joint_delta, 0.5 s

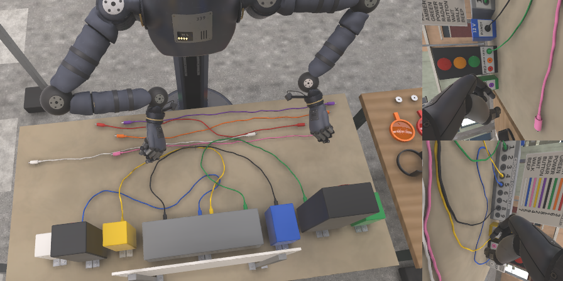R joints 64 43 -112 132 -2 -101 50, 420 -206 101, 35 -67 -66, 86 51 -6, 11, tips 15 28 124, 15 65 125, 7 43 74, -10 40 66, -22 39 59. L joints 54 90 -105 125 -25 -54 59, 408 472 96, 36 68 -64, -90 44 -4, 11, tips 15 -29 124, 15 -65 125, 7 -44 74, -10 -40 66, -22 -39 59. Torso joints 770. Base. Camera 867 -47 1274, -38 6 -92, 11 99 2

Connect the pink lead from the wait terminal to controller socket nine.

R438607511499507456622500t500500500i499500500m500500500r500500500l501500499 L473456477484558334610501t500500500i500500500m500500500r500500500l500500499 T501 B500500500
